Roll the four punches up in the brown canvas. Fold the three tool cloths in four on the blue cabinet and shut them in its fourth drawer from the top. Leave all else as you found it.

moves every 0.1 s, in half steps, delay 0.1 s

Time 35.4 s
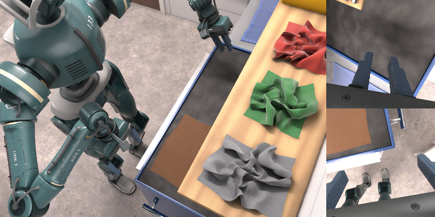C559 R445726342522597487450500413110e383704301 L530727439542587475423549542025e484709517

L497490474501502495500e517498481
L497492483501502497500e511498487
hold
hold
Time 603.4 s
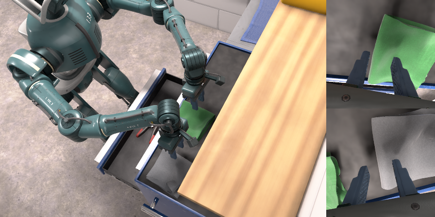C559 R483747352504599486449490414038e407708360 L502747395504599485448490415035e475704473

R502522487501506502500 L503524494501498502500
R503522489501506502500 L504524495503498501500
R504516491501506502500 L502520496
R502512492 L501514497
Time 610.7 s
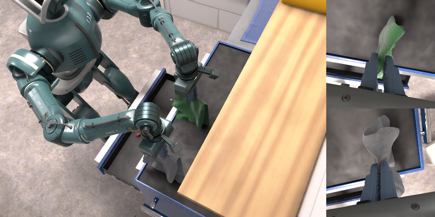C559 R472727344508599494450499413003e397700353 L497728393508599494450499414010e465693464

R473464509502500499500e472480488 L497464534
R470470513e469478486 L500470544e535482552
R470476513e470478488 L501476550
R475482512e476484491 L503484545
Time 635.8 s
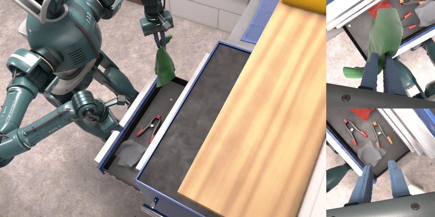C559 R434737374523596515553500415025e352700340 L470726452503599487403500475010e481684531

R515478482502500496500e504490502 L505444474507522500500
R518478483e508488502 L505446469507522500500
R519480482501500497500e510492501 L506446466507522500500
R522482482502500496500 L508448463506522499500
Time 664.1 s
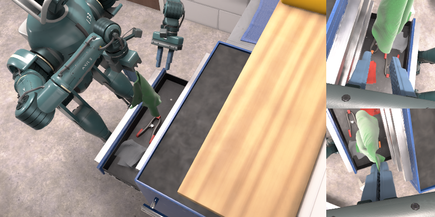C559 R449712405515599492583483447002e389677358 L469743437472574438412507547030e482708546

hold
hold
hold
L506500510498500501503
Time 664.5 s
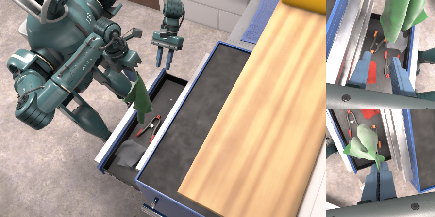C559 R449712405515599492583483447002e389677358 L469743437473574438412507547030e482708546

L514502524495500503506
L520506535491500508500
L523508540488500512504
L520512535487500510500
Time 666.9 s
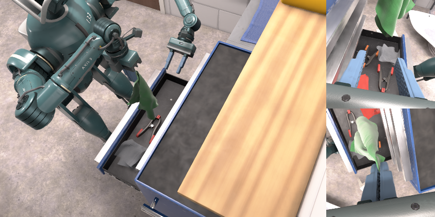C559 R449712405515599492583483447002e389677358 L476764449455542421413500550046e474725560

hold
hold
hold
hold
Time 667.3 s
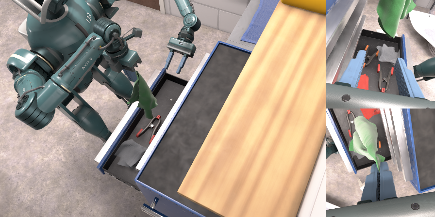C559 R449712405515599492583483447002e389677358 L476764449455542421413500550046e474725560

hold
hold
hold
hold
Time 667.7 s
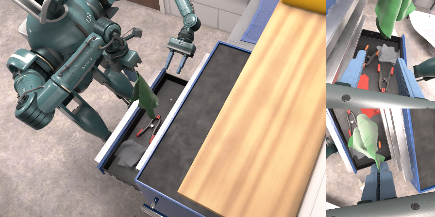C559 R449712405515599492583483447002e389677358 L476764449455542421413500550046e474725560

hold
hold
hold
hold
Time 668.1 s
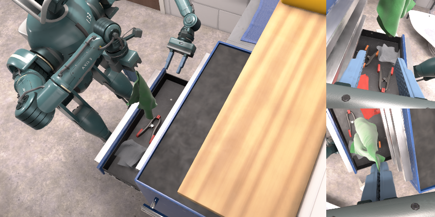C559 R449712405515599492583483447002e389677358 L476764449455542421413500550046e474725560

hold
hold
hold
hold
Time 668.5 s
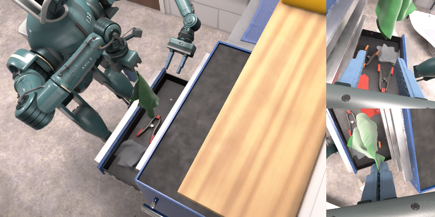C559 R449712405515599492583483447002e389677358 L476764449455542421413500550046e474725560

hold
hold
hold
hold
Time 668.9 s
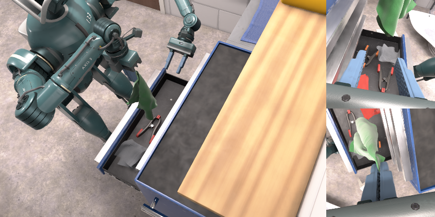C559 R449712405515599492583483447002e389677358 L476764449455542421413500550046e474725560

hold
hold
hold
hold
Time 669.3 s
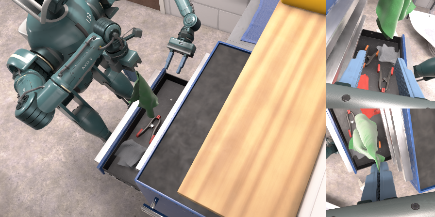C559 R449712405515599492583483447002e389677358 L476764449455542421413500550046e474725560

hold
hold
hold
hold
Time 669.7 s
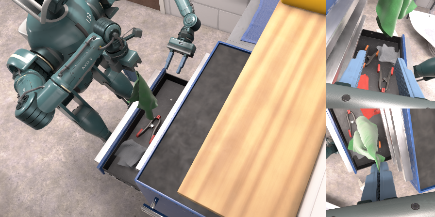C559 R449712405515599492583483447002e389677358 L476764449455542421413500550046e474725560

hold
hold
hold
hold
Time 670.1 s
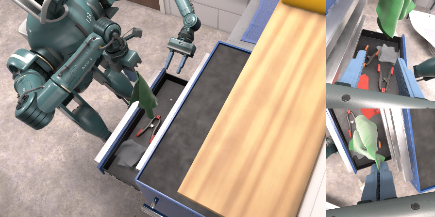C559 R449712405515599492583483447002e389677358 L476764449455542421413500550046e474725560

hold
R497500502499508498500
R494500506502516499500
R492500507503524498500
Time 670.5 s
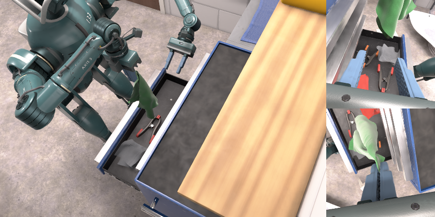C559 R449712405515598491581482444002e389677358 L476764449455542422413500550046e474725560

R491500508505532497500
R489500509505534497500
R489498509505534497500
R489498509505536497500
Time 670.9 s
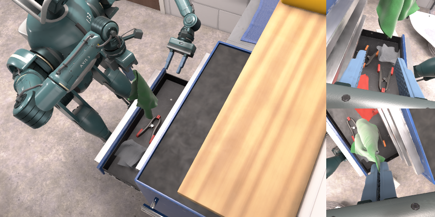C559 R447712407515598491565484426002e388675358 L476764449455542421413500550046e474725560

R491500508507536496500
R491500508507534496500e488486503
R491500508505534497500
R491500508505536497500
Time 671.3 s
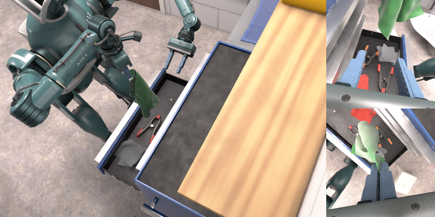C559 R444712409515598491542486411002e386673359 L476764449455542422413500550046e474725560

R492500507505536497500
R493500504505536497500
R494500506505534497500
R494498506505534497500
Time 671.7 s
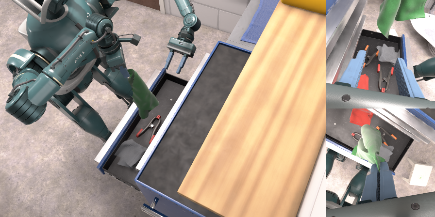C559 R443712410515598491516489402002e385671359 L476764449455542422413500550046e474725560

R494500506505534497500
R494500506505534497500
R494500506505536497500e490486506
R496500505505536497500e490484506
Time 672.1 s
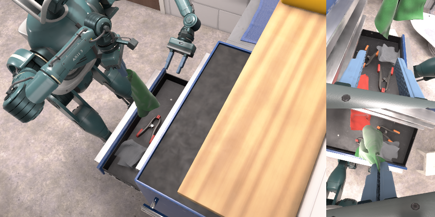C559 R441712411515598491485493401002e383669360 L476764449455542422413500550046e474725560

R496500505505534497500
R497500506507534496500
R497500506507534496500
R496498505505536497500
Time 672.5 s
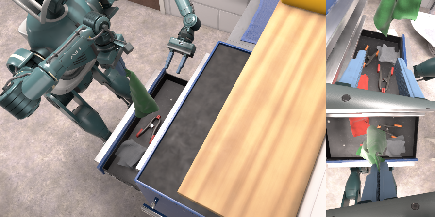C559 R441712412515598491463498407002e382666361 L476764449455542421413500550046e473725560

R496500505505536497500
R496500505505534497500
R498500504505534497500e491486508
R499500503505534497500
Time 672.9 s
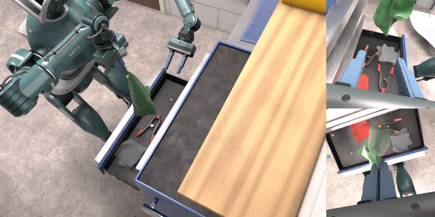C559 R440712413515599491439502421002e380664363 L476764449455542422413500550046e473725560

R498500504504534495500
R498500504505536497500
R499500503505536497500
R501500502505534497500
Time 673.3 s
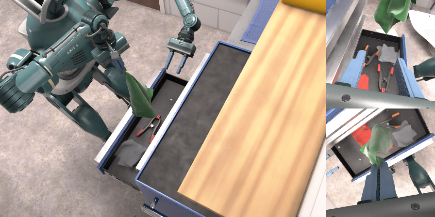C559 R439712414515598491420506440002e379662364 L476764449455542422413500550046e474725560

R498500501505534497500
R498498501507536496500
R499498503507534496500e489486509
R501500502505534497500
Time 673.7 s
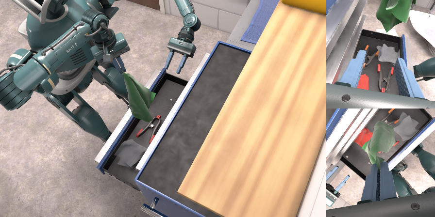C559 R439712414515598491407511464002e378660365 L476764449455542422413500550046e474725560

R501500502505536497500
R499500503505536497500
R498500501505534497500
R500500500504534495500
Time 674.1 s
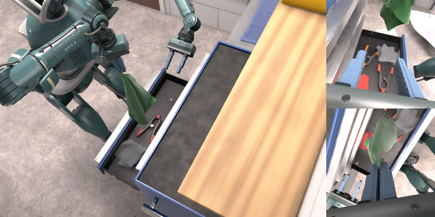C559 R439712415515599491401514491002e377658367 L476764449455542421413500550046e474725560

R501500502504534495500
R501500502503526498500
R501500502503518498500
R500500500502510499500
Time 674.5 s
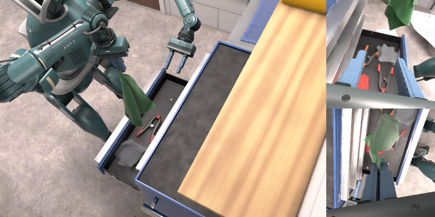C559 R439712415515598491403517515002e376656368 L476764449455542421413500550046e473725560

hold
hold
hold
hold
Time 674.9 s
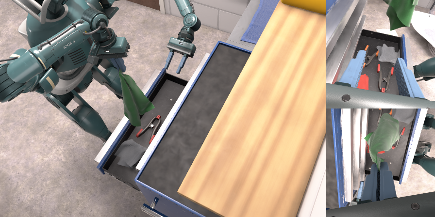C559 R439712415515598491403517516002e376656368 L476764449455542421413500550046e474725560

hold
hold
hold
hold
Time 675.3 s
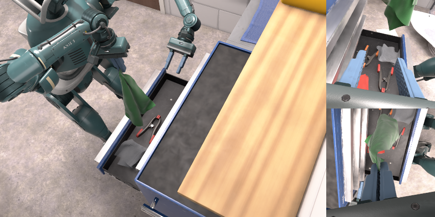C559 R439712415515598491403517516002e376656368 L476764449455542421413500550046e473725560

hold
hold
R500500500500502500500
hold
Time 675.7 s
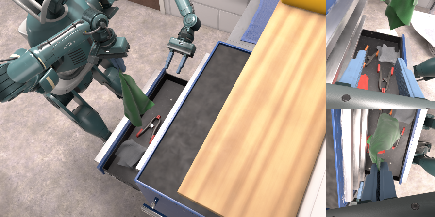C559 R439712415515598491403517516002e376656368 L476764449455542421413500550046e473725560

hold
hold
hold
hold
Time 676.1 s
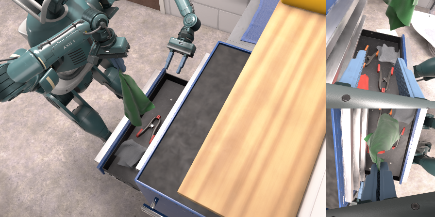C559 R439712415515598491403517517002e376656368 L476764449455542421413500550046e473725560

hold
hold
hold
hold
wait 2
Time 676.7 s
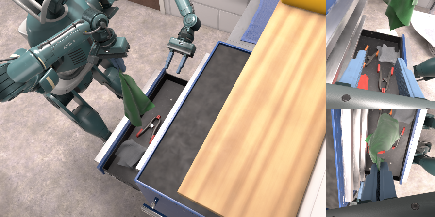C559 R439712415515598491403517517002e376656368 L476764449455542421413500550046e473725560

hold
hold
hold
R499498498500494500500 L500498500
R499498498498488501500 L498496501498500501500
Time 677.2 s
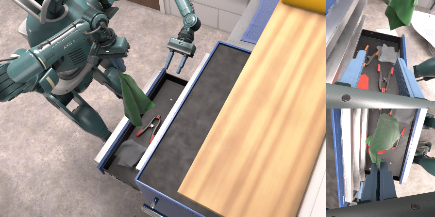C559 R439712415515598491403517515002e376657368 L476764449455542421413500550046e473725560

R500496496497482502500e497502499 L496494500
R499494494497476502500 L496492500497500502500
R499494494497474502500 L496490500
R499496494497474502500 L496492500497500502500
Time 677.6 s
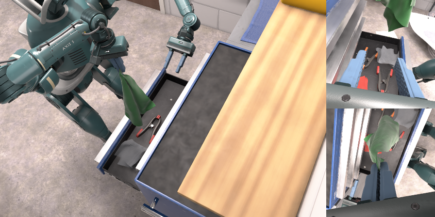C559 R439711414515598491401515498002e375658367 L475762449454540421413500550046e473725561

R500496493497474502500 L496492500
R499496491495474503500 L494492501497500502500
R500494493495474503500 L493492500
R500494493497474502500 L493492500497502502500
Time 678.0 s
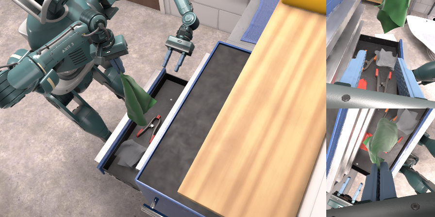C559 R439709412515598491403513478002e376660365 L474761449454538420413500550046e472725562

R500496493498474504500 L495492499
R500496493498476504500 L495494499498500501497
R500496493495476503500e498502497 L493492500497500502500
R500496493495474503500 L493492500497500502500
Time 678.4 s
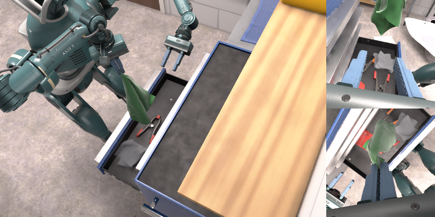C559 R439709411515599491409510459002e376661363 L472759449453536419414500550043e472725562

R501494495497474502500 L494492497497500502500
R501496495497474502500 L494494497
R500496493497474502500 L491494496498500501500
R500494493497474502500 L488494495497500502500
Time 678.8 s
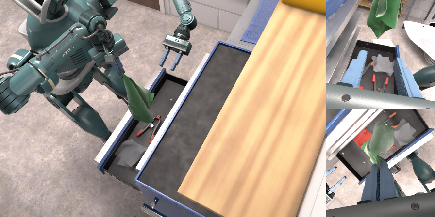C559 R439707409515599492419507441002e377663362 L471757448453534419414500550043e472725562

R503494494495474503500 L489494493497500502500
R503496494495474503500 L488492491497500502500
R503496494497474502500 L487492489
R502496492497474502500 L486494487498500501500
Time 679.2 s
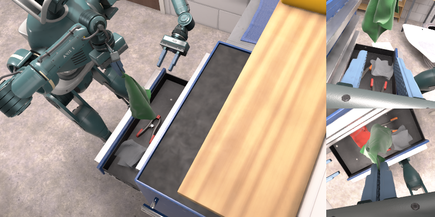C559 R440706408515599492433504426002e378665361 L468756446452531418414500550043e472726562

R502496492497474502500 L485494486497500502500
R503494494497474502500e499500498 L484494484497500502500
R505494493497476502500 L481494483497500502500
R505496493495476503500 L481494483
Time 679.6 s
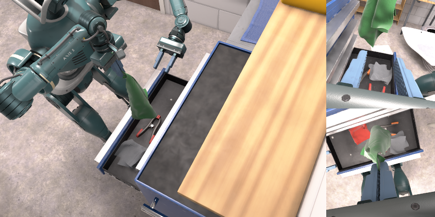C559 R441705406515599492449501414002e378666360 L464754442452528417414500550043e473727560

R505496493495474503500 L484494484498500501500
R505496493496474500500 L483494482497500502500
R503496494498480501500 L485496486
R502498496498486501500 L489498490498500501500
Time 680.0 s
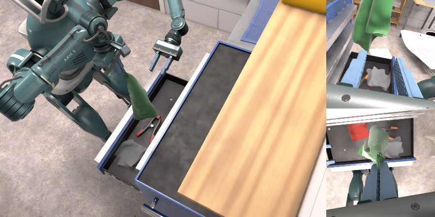C559 R441704404515599492465497406002e379667359 L461753439452526417414500550043e474728558

R502498499498492501500
L499500498
hold
hold
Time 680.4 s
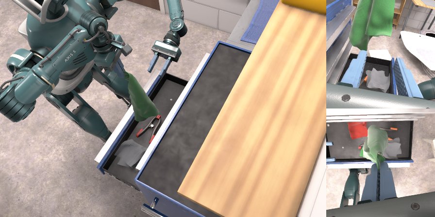C559 R442704404515599491468497405002e379667359 L460753438451526416414500550043e474728558

hold
hold
hold
hold
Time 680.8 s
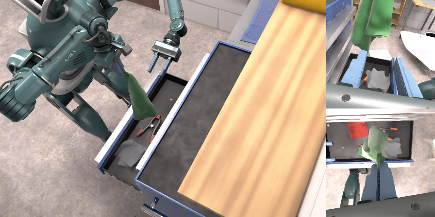C559 R442704404515599491468497405002e379667359 L460753438451526416414500550043e474728558

hold
hold
hold
hold
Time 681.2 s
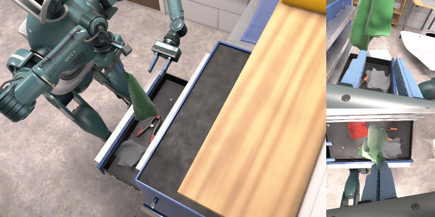C559 R442704404515599491468497405002e379667359 L460753438451526416414500550043e474728558

hold
hold
hold
hold
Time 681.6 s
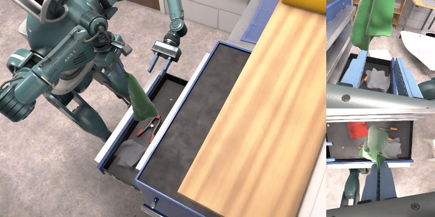C559 R442704404515599491468497405002e379667359 L460753438451526416414500550043e474728558

hold
hold
hold
hold
